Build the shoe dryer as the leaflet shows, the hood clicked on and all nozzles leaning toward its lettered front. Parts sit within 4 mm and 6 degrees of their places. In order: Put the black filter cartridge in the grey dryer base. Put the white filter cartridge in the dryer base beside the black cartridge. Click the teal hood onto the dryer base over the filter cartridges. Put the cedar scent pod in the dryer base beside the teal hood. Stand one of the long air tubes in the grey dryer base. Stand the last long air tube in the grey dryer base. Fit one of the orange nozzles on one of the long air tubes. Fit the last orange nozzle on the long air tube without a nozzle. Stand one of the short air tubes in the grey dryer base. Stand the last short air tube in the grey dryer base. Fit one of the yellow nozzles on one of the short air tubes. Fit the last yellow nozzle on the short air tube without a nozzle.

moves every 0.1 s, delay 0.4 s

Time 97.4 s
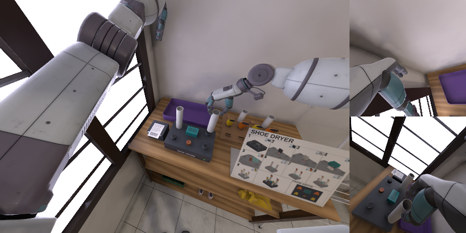C545 R559605365501600500407501536033t521530653i534584655m509583654e664532280 L482535448479594473509474404119t521514652i530370654m506370654e460520339

hold
R501503500
Rt504521495
hold
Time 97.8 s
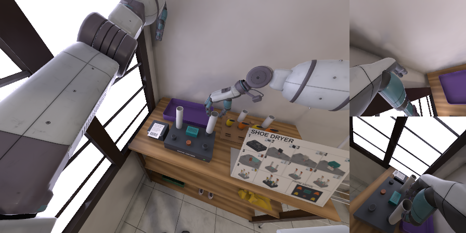C545 R557605363500600500406500535033t521530653i534584655m509583654e663532281 L482535448479594473509474404119t521514652i530370654m506370654e460520338

hold
R501503502499500501500
R501502503497500502500
R502502503497500502500
R502501502497500502500
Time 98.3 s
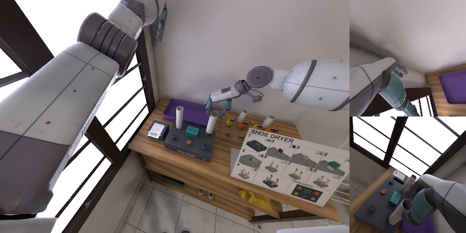C545 R557605363500600500406500535033t521530653i534584655m509582654e664532280 L482535448479594473509474404119t521514652i530370654m506370654e460520338

R502501502497501503500
R501501502497501503500
R501501502497500502500
R501503502
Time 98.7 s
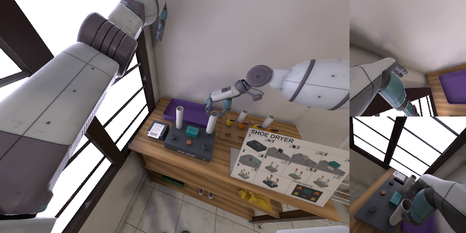C545 R557605363499600497406500535033t522530653i534584655m509582654e663532281 L482535448479594473509474404119t521514652i530370654m506370654e460520338

R501506501499500501500
R500508500
R500509500
R500511500
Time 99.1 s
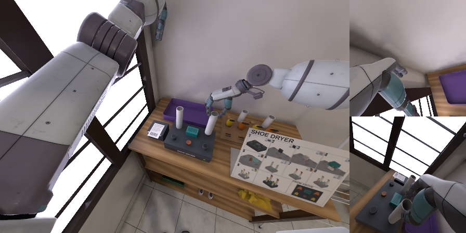C546 R557606364495600493406498535033t522530653i534584655m509582654e663533282 L482535448479594473509474404119t521514652i530370654m506370654e460520338

R500513500
R500512500
R500507500
hold
